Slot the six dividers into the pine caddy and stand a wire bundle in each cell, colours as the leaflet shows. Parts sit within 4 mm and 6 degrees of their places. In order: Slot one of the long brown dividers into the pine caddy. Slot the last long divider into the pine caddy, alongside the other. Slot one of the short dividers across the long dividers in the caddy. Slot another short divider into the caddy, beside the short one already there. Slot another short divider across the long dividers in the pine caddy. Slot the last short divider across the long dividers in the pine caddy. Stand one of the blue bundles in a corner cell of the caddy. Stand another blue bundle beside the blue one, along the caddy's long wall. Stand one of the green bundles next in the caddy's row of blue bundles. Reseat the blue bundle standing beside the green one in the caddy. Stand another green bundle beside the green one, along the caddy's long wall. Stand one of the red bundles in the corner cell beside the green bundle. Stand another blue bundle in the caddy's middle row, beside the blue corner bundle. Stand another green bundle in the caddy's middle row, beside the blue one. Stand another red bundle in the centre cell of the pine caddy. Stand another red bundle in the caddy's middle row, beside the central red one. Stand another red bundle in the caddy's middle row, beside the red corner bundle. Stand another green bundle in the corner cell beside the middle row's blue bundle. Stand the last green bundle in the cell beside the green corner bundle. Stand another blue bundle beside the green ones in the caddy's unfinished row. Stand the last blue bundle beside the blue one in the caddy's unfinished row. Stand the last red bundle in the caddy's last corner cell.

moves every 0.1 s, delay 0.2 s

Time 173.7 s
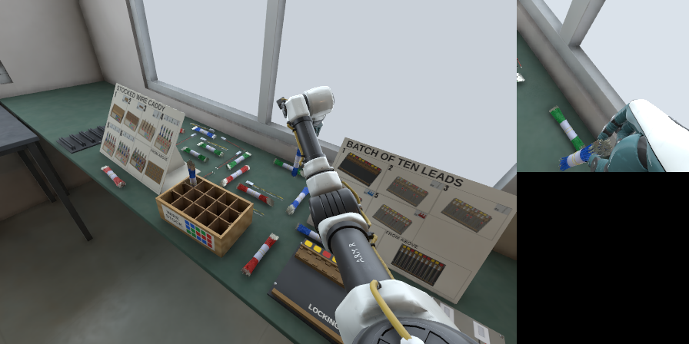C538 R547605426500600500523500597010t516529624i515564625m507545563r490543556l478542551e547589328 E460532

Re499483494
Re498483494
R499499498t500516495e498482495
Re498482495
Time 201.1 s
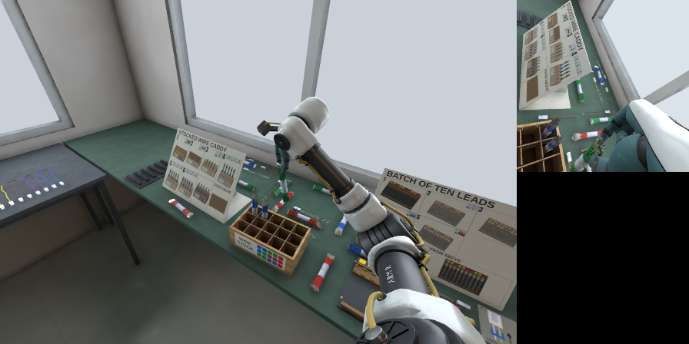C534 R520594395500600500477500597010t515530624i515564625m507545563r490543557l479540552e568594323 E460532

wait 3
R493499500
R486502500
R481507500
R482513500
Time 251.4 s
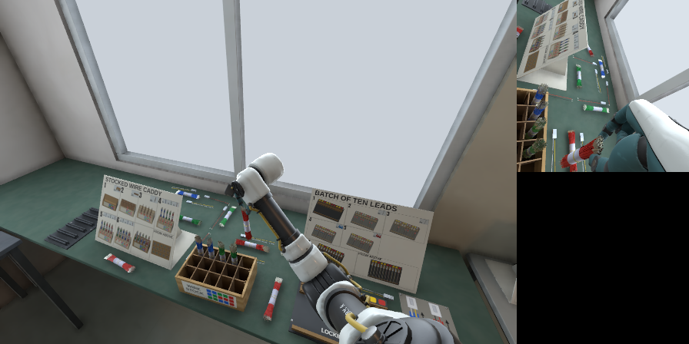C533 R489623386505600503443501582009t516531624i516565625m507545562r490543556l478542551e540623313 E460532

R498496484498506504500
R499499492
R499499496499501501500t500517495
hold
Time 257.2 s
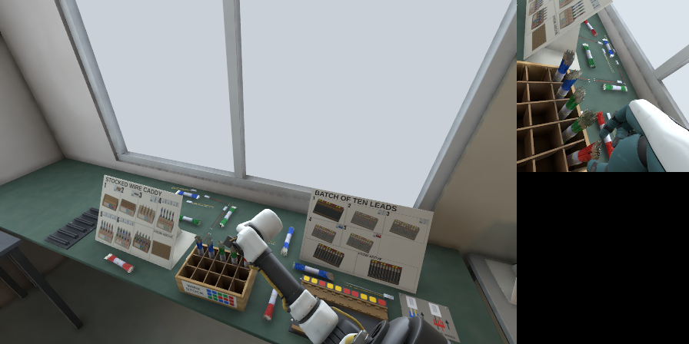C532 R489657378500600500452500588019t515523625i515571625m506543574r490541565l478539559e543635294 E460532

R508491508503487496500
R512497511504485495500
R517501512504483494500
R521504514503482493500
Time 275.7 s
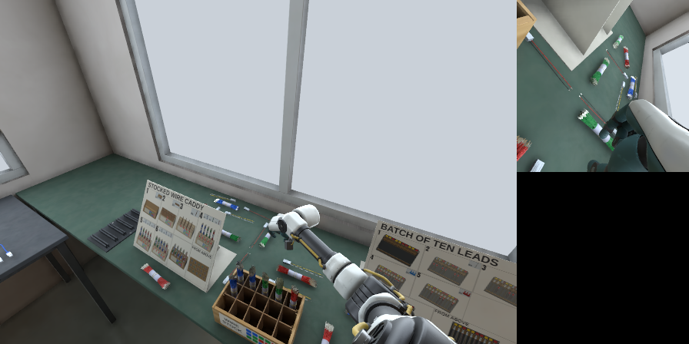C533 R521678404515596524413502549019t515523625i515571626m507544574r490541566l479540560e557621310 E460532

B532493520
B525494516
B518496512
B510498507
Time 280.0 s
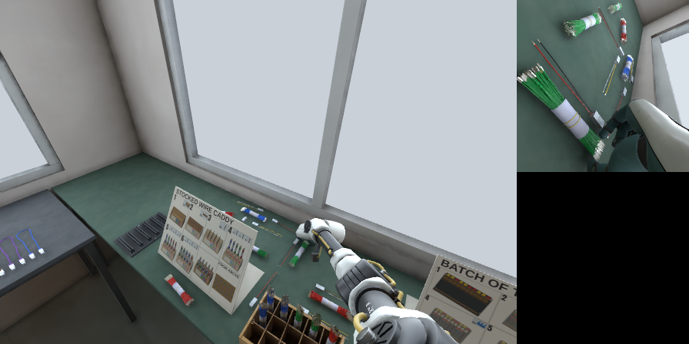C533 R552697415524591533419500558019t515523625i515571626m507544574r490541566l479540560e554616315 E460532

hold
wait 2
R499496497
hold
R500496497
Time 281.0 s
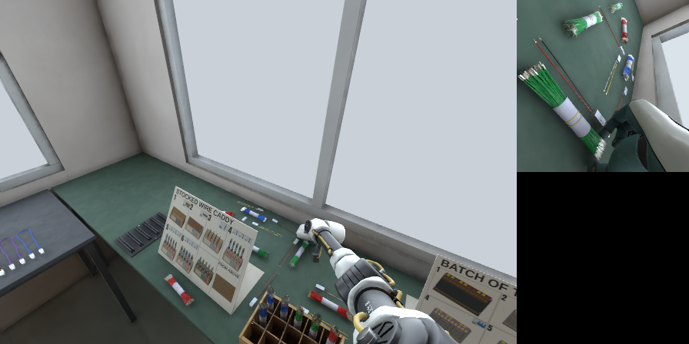C533 R552697415524591533419500558019t515523625i515571626m507544574r490541566l479540560e555617315 E460532

hold
Rt500506500i500494500
Rt500505500i500493500
Rt500502499i500496499
Rt501503499i501495499m500500498r500500498l500500498
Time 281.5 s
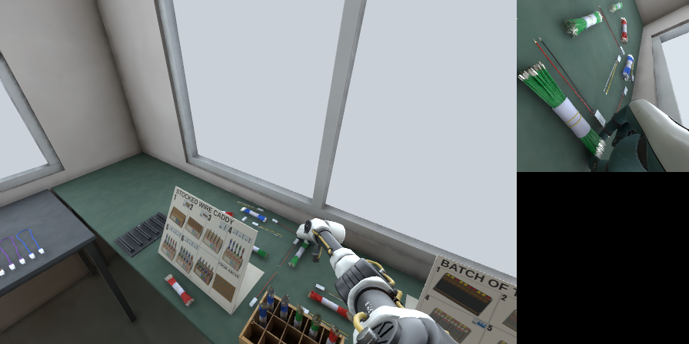C533 R552697415524591533419500558011t515528625i515565626m507544574r490541566l479540560e555617315 E460532

Rt501504498i501496498m500500497r500500497
Rl500500497
Rt500504499i500497499m500500497r500500498
hold
hold
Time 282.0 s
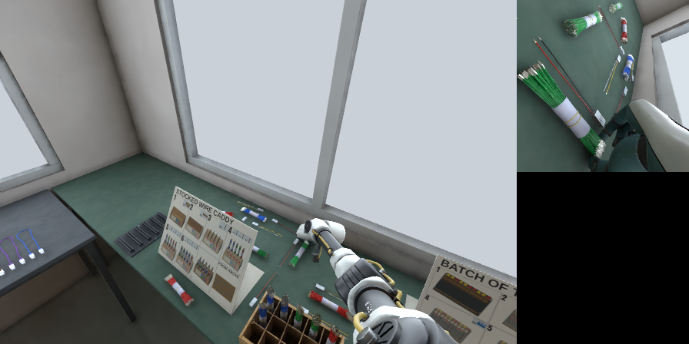C533 R552697415524591533419500558011t515528624i515565625m507544571r490541563l479540556e555617315 E460532

R498490498499499500500
R498481498
R500468499497500502500
R500459498495500503500
R500450500492500505500
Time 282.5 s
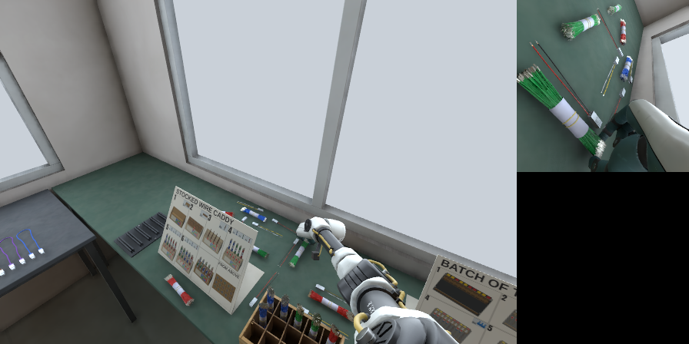C533 R552693415523592532418500558011t515528624i515565626m507544570r490541563l479540556e560616312 E460532

R500448500489500508500
R501450501487500509500
R501455502486500510500
R501463502487500509500
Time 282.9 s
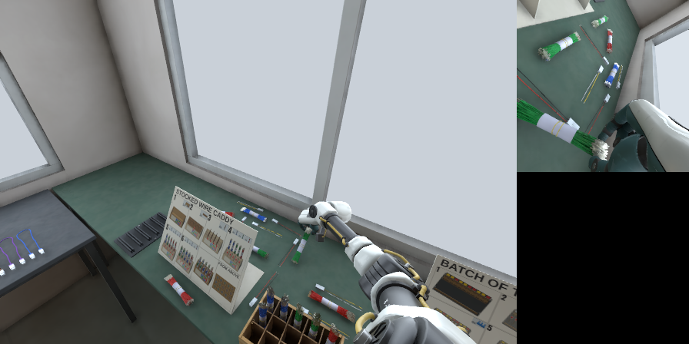C533 R552674415515597521418500558011t515528624i515565626m507544570r490541562l479540556e568607316 E460532

R501470501489500508500
R501478499491500506500
R500484498493500505500
R499490497
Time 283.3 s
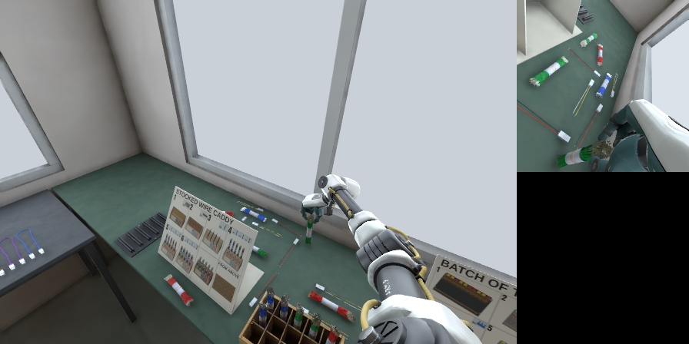C533 R553661416504600504418500558011t515528624i515565626m507544570r490541562l479540556e563599324 E460532

hold
R499497497500500500500
hold
hold
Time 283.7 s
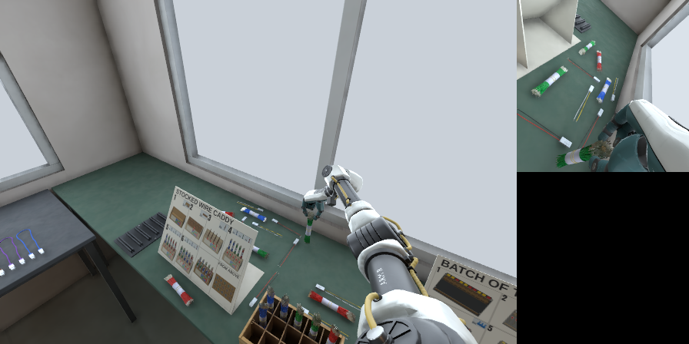C533 R552658416500600499418500558011t515528624i515565626m507544570r490541562l479540556e561597326 E460532

hold
R494489497498501498500t500508498i501492498m500500499r500501499
R487479497496503497500t501514497i502486496m500500498r500501498l500501498
R479468497494505495500t501517495i503483494m500500497r500500497
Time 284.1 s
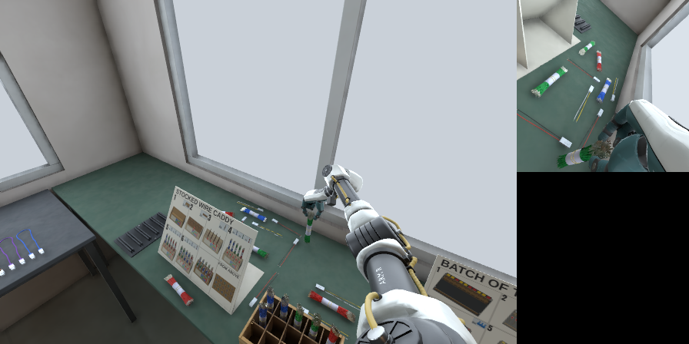C533 R552658416500600499418501558011t515528624i515565626m507544570r490541562l479540556e561597326 E460532

R475461496493508493500m500500497r499500497l501501498
R470454496493511492500t502517495i503483494m500500497r499500497l500501498
R470452495494514492500t502518495m500500497l500501498
R471452494497517492500m500500497r500501498l500501498
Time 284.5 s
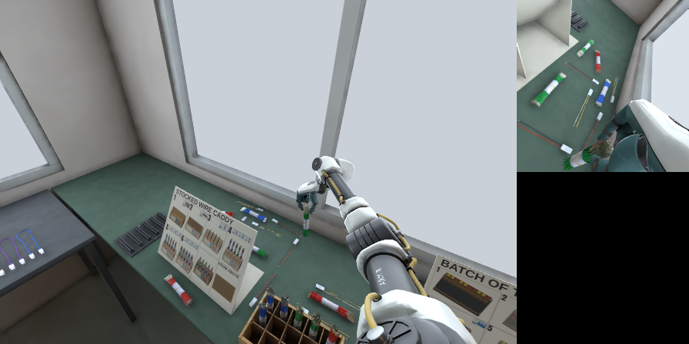C533 R542643415509599489426514566010t514529624i516563625m507544566r490541559l479541554e559598326 E460532

R474455493499518493500
R476458492501519495500
R478460491502519497500m500501499r500501499l500500499
R482466491503517498500
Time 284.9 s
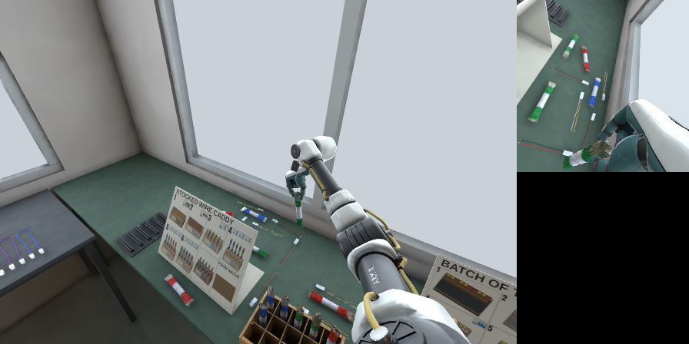C533 R533627413514598484443522579010t514529624i516563625m507544563r490542557l478542552e554599328 E460532

R486471492504515499500
R489478493503511499500
R492483494502509500500
R496489496
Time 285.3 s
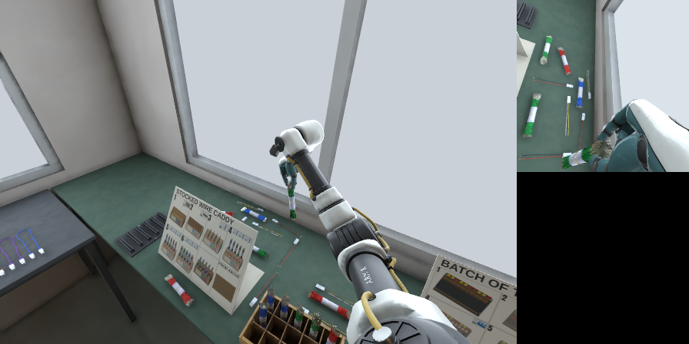C533 R526615411513598485464518591010t514529624i516563625m507545563r490543556l478542551e550600329 E460532

hold
R500498498500500500500
hold
hold
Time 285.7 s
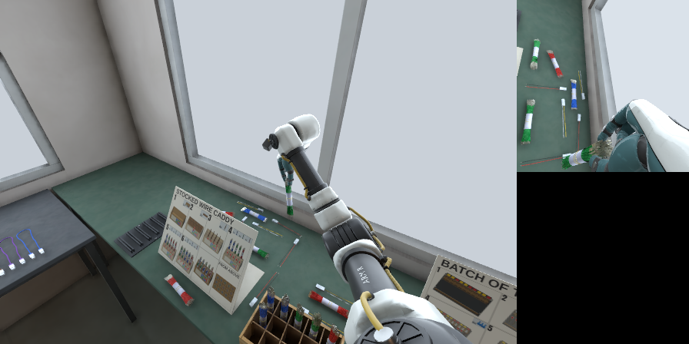C533 R525611410512598486469517594010t514529624i516563625m507545563r490543556l478542551e549600329 E460532

B498500501
B491502504
B481504508
R501496495 B470505512
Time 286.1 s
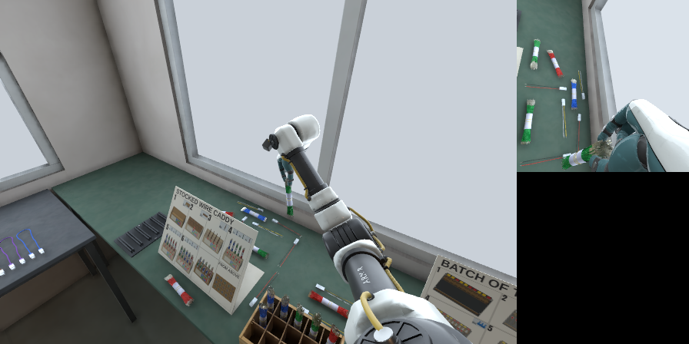C533 R525612410512598486469517594010t514529624i516563625m507545563r490543556l478542551e549600328 E460532

B461507515
B453508518
B445509521
B439510524
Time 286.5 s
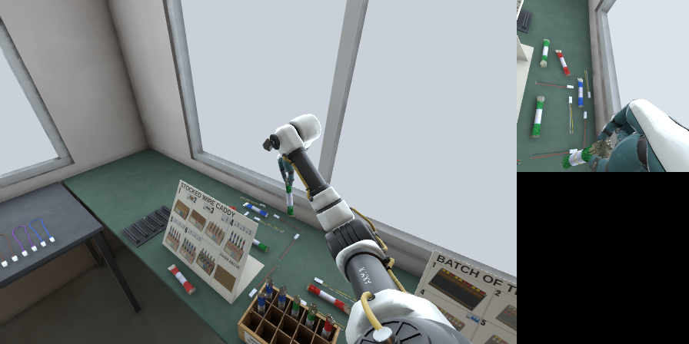C533 R525611409512598486469517594010t514529624i516563625m507545563r490543556l478542551e551600325 E460532

B436511526
B434511527
B434511526
B434511526
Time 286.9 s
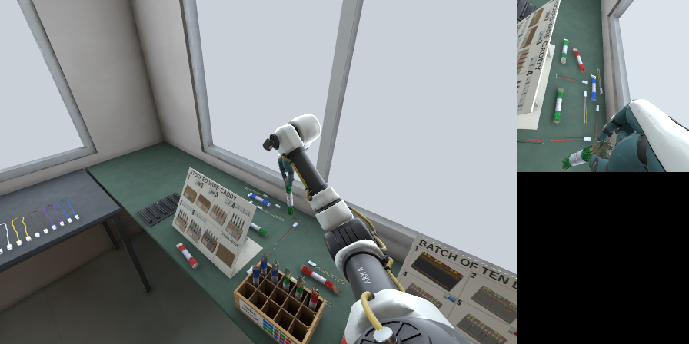C533 R525611410512598486469517594010t514529624i516563625m507545563r490543556l478542551e549600329 E460532

B437510525
B441509524
B447509521
B454508518
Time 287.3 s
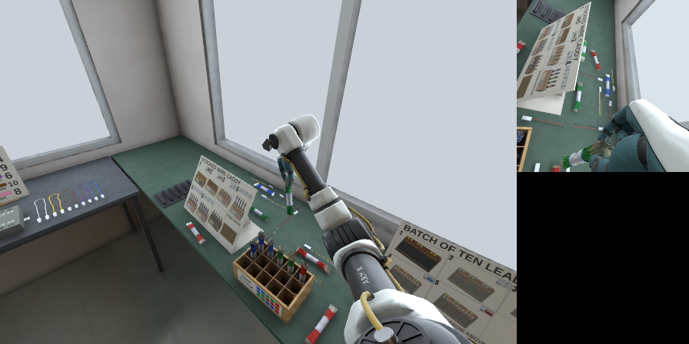C532 R525611410512598486469517594010t514529624i516563625m507545563r490543556l478542551e549600328 E460532

B463507515
Rt503518495i502484495 B472505512
B482503507
hold
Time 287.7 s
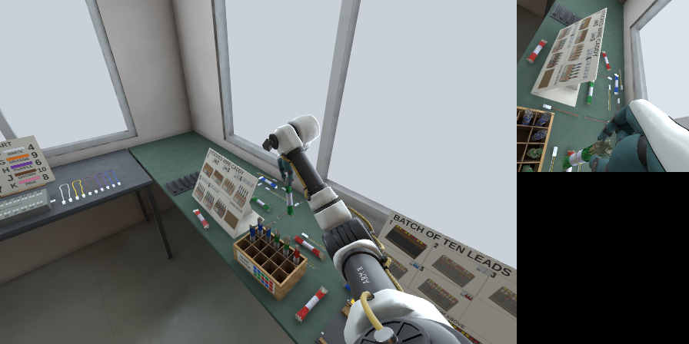C532 R524611411512598486469517594010t515529624i515563625m507545563r490543556l478542551e548600331 E460532

hold
hold
hold
hold
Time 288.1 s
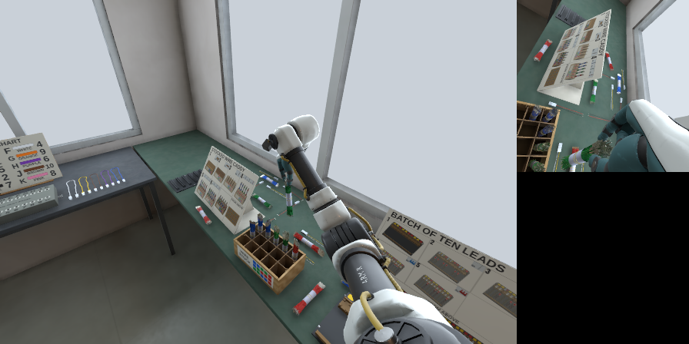C533 R524612410512598486469517594010t515530624i515564625m507545563r490543556l478542551e548600329 E460532

hold
hold
hold
hold
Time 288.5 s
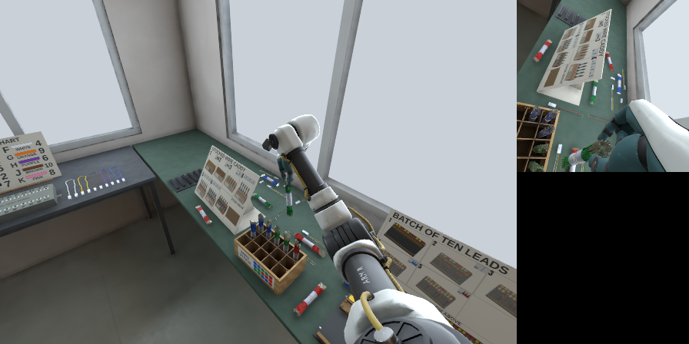C533 R525611410512598486469517594010t515530624i515564625m507545563r490543556l478542551e549600329 E460532

R492501498501503500500
R483503495503506501500
R474505492504508502500
R469504491506510503500
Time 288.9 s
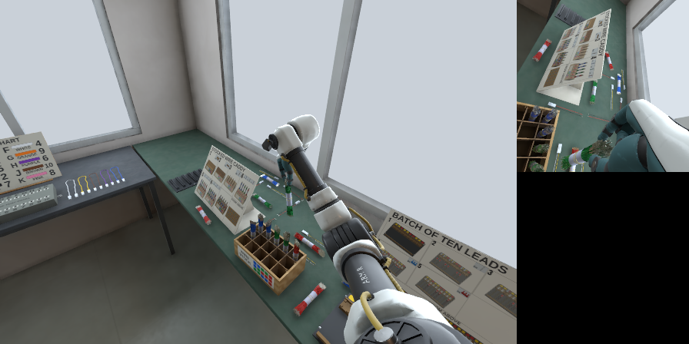C533 R523612409511598486472516594010t515530624i515564625m507545563r490543556l478542551e547602328 E460532

R467504489507512504500
R468506488507513504500
R473509488506513504500
R479512489505511503500
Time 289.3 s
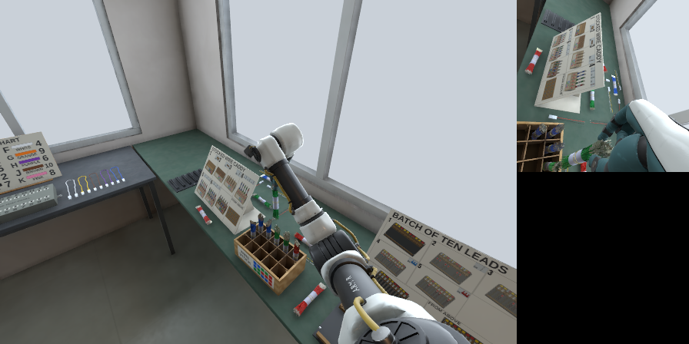C533 R509615406504600495488506599010t515530624i515564625m507545563r490543556l478542551e538610324 E460532

R487512491503509502500
R492509493502507501500
R496505495501504501500t501517495
R498501497
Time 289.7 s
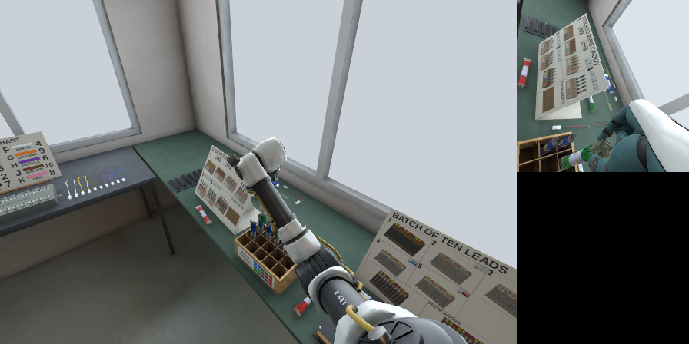C533 R502621403501600499502501600010t516530624i515564625m507545563r490543556l478542551e533617320 E460532

hold
hold
hold
hold
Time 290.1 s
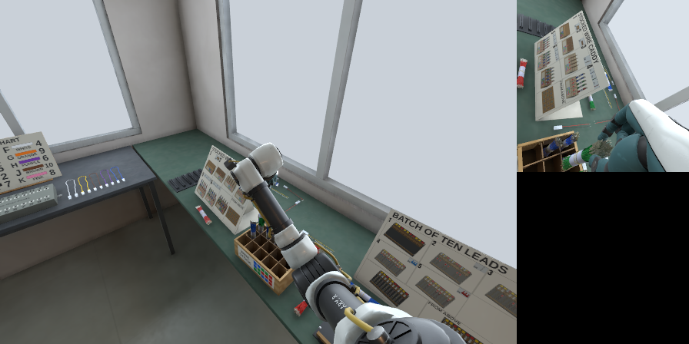C533 R502621403500600500503500600010t515530624i515564625m507545563r490543556l478542551e532617319 E460532

R500498500
hold
hold
R500498498
